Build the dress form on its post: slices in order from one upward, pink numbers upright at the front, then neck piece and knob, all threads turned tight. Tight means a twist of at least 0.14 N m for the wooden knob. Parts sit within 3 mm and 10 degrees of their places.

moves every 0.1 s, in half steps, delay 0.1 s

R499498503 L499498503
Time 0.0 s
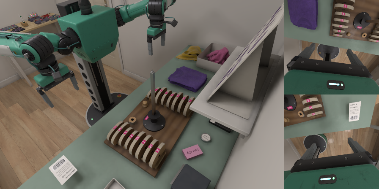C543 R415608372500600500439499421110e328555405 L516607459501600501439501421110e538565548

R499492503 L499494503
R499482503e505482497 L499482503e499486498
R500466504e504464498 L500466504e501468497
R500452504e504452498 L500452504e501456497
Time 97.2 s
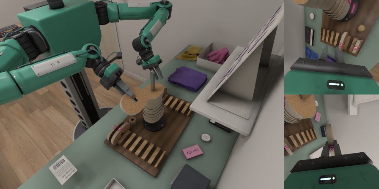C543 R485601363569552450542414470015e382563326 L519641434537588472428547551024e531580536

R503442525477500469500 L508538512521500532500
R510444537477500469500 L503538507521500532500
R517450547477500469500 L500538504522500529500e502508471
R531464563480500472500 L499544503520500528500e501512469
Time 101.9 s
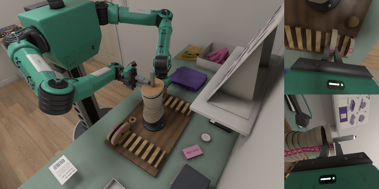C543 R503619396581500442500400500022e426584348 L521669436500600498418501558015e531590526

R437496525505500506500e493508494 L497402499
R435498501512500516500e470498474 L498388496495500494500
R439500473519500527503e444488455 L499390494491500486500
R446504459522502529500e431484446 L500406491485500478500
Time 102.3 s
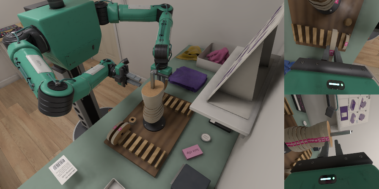C543 R491618400581508442507400496021e424585347 L521651436502600496419504558015e532582529

R451510456522500529500 L500422487480500472500
R458516458521500530500 L501434488477500469500
R461522458521500532500 L501440488476500467500
R466528459523500531500 L501444488476500467500
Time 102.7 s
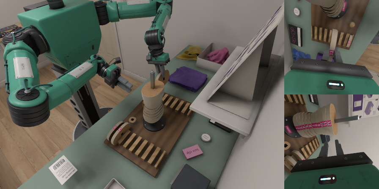C543 R480621389575538446531407478024e405581334 L521632433523595481422530555015e532573534

R469530457523500531500 L501442488479500468500
R471532456521500530500e430480473 L501442488479500468500
R472534458521500530500 L501440488477500469500e498480505
R473536462521500532500 L500440491477500469500
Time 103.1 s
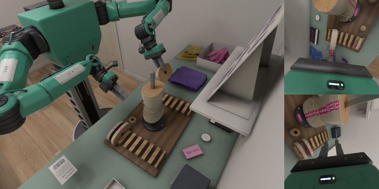C543 R475627381565560453549420466024e393579328 L522622431542585468431553549015e531570535

R473536464521500532500 L500438491478500466500
R475536470523500531500 L499438489478500466500
R477538473523500531500 L498440490477500469500
R479540479521500532500 L498438492477500469500
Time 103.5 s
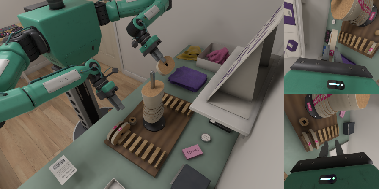C543 R469635373549580465565440454024e381577325 L522609429560566455446575539015e531567536

R482542484521500530500 L498438490476500467500
R485544491521502530500 L493438485478500466500e502488479
R487546495521502532500 L489442481479500468500
R487548500521500532500 L482444471477500469500
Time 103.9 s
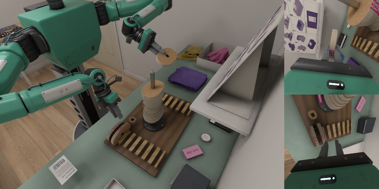C543 R466645370529593478576464446024e378578325 L522596426573542446466591525015e531565533

R488550503522500529500 L474450459477500469500
R491554504520500528500e528518507 L461462439480500472500
R492556506518500525500e528518507 L451476423485500476500
R494546505511500515500 L444490416487500482500
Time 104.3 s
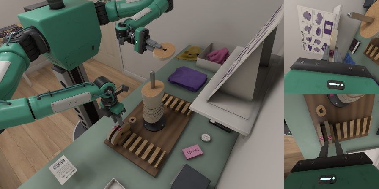C543 R464656370507600494581491442024e382582326 L517586417579516442487599510015e531565520

R495536503505500506500 L444500418490500487500e477514383
R498516501501500502500 L451508432491500491500e475512403
L461518450494500492500
L479524472
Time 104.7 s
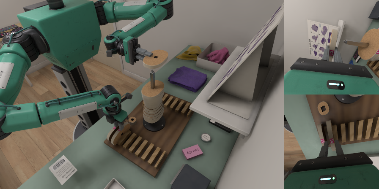C543 R463664370499600499581500442024e385585326 L506586400581503441497600502015e527567495

R500496504 L491522489498502496500
L497512499
L499504503
hold
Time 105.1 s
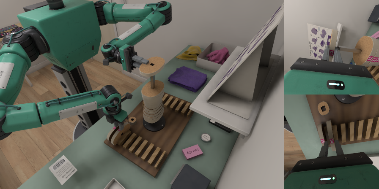C543 R463664370499600499581500442024e385585327 L503590395580500441501600500015e525570489

hold
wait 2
R502498504 L500498504
L501496506
R500498504
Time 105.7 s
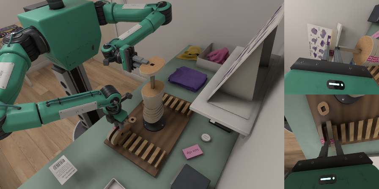C543 R463664370500600499581500442024e386585327 L503590396580500441500600500015e525570489

hold
hold
hold
R501506502 L496508502498498501500
R501518502 L496520502
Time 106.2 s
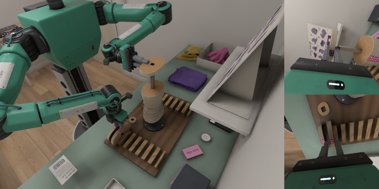C543 R463664370500600499581500442024e386585327 L503590396581500441500600500015e525570489

R499532503 L498528501
R498538501 L499532503
R498532501 L499542503e499520494
R499522503 L499554503
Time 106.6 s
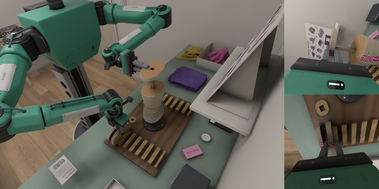C543 R463671370499600499581500442024e386588327 L503597395581500441500600500015e525574488

R499510503 L499566503
L497568503
L497554503e495530494
L497534503
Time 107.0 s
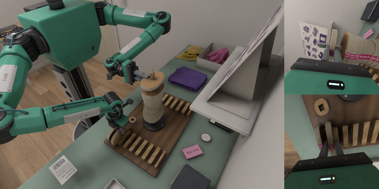C543 R463673370499600499581500442024e387590327 L503611395581500441500600500015e524582486

L499516503
hold
hold
R501498502500500500484 L499496503500500500510
L499496503500500500506
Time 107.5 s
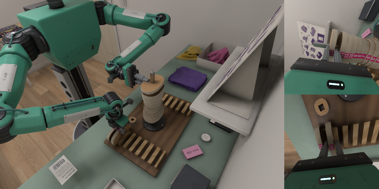C543 R463673370500600499581500442024e387589328 L503614395581500441500600500015e523584486

R499498503
hold
hold
hold
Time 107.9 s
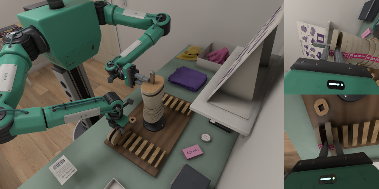C543 R463673370499600499581500442015e387589328 L503614395581500441500600500022e523584486

hold
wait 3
R499480503 L486496513
R499458503 L472496526500500500500
R499426503 L459496541503500503500
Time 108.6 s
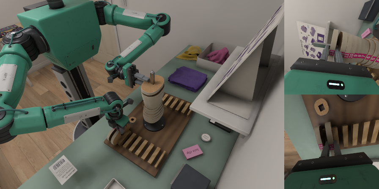C543 R463672370499600499581500442015e386589327 L502614396581501441500600500022e523584486

R499402503 L459498554506500508500e504504509
R503388501495500494500 L479498565513500518500
R507390501489500485500e489446494 L505502568519500527503
R515404500483500477500 L518506567521500530500
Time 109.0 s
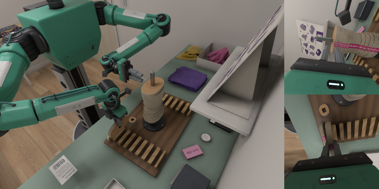C543 R464653370502600498581497442015e384581326 L495614406580509441493600506021e524585489

R520420500479500472500 L520512563521500532500
R520434500478500471500 L519518560523500531500e520492581
R519438498479500468500 L520526557523500531500e515492581
R517440499478500466500 L519532555521498532500e512494578
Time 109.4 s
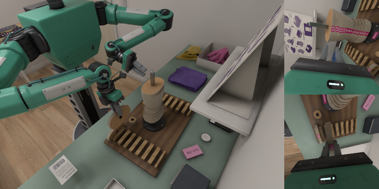C543 R467636370520597484579474444015e381572325 L499617419575536445471593521024e530584506

R517440499476500467500 L518536553521498532500
R517440499477500469500 L519536551521500530500
R519438498477500469500 L519538551521500532500
R517438499476500467500 L516540550521500532500
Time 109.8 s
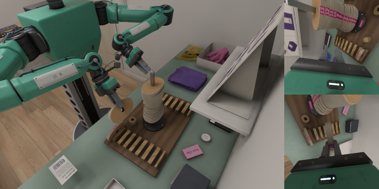C543 R471623369542585469569447451015e379568325 L503624430564560453451580535024e532583522

R517438499476500467500 L513542547523500531500
R515436500478500466500e503486503 L510546541523500531500
R515436500479500468500 L508548536521500530500
R515436500477500469500 L505554531521500532500
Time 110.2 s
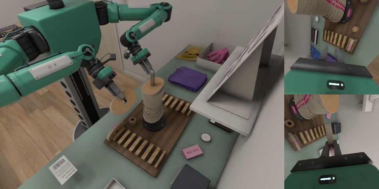C543 R475610368561566456554425461015e379566325 L507633439548580464434560546024e531583536

R516436501476500467500 L504556527523500531500e497506517
R519438507476500467500 L498560521523500531500e498506501
R522438510476500467500 L494564516523500531500
R530440522477500469500 L492568512521500532500
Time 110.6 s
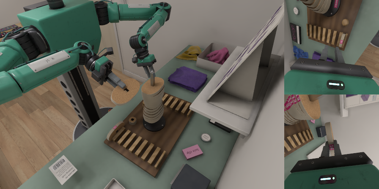C543 R479597369574542447534409476015e382564326 L508645445528594478423535554024e530584541

R537448533479500468500 L491568509521500530500
R550462552480500472500e591498531 L490568507519500527500
R561478566483500477500e610500544 L492566506515500522500
R566488577487500482500e617506554 L495552504509500514500
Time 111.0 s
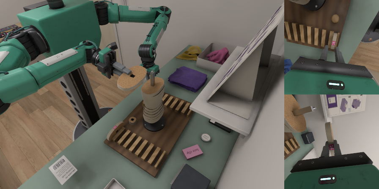C543 R487586375580516442513401491015e395564330 L506660446506600493418509557024e530590537

R563500579490500487500e607514554 L497536503
R551508567493498490500e586516553 L496516502502502499500
R539518552494498492500e563520541
R522522529e540518530 L497498499500500500500
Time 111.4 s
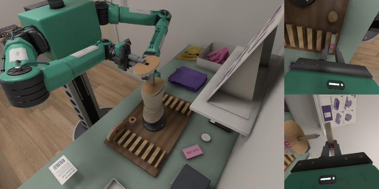C543 R501586391581503441502400499015e417566341 L506669447500600498418501558024e530594536

R509524514499500498500
R500512504
L496498500
hold
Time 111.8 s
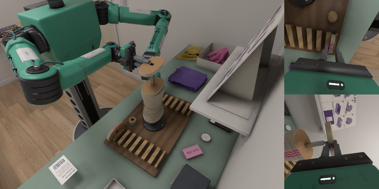C543 R505591395581500442500400500015e423569345 L506669447500600498418501558024e530594536

hold
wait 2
R497498497 L497498499
L497498497
R495498498
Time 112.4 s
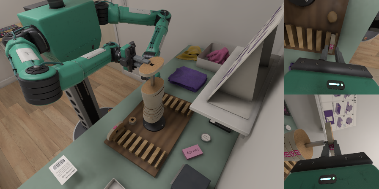C543 R505591395581500442500400500015e423569345 L506669447500600498418501558024e530594535

hold
hold
hold
R498508501
R499518503
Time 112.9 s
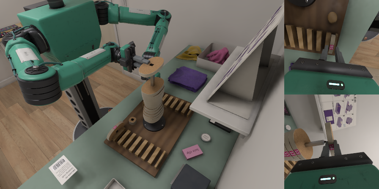C543 R504591394581500442500400500015e423569345 L506669447500600498418501558024e530594535

R499524503
R498528501
R496534500
R496542500e504524505
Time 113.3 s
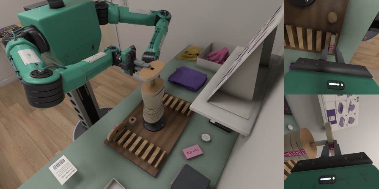C543 R505597395581500442500400500015e423572345 L506669447500600498418501558024e530594535

R497550499e507526506 Le501500497
R496554502e508530507
R496544502
R496530500500500500510
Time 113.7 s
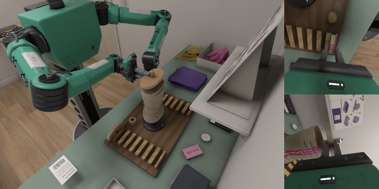C543 R505608395581500442500400500015e425578346 L506669447500600498418501558024e530594535

R496514500500500500506
hold
hold
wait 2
R484496509
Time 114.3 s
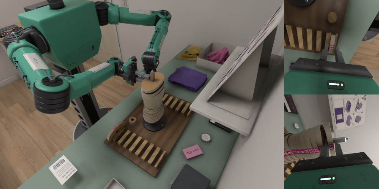C543 R504611395581500442500400500021e425580347 L506669447500600498418501558024e530594535

R469496519
R449498523502500504500
R436498519507500510500e490502493
R433498498515500517503e468492473
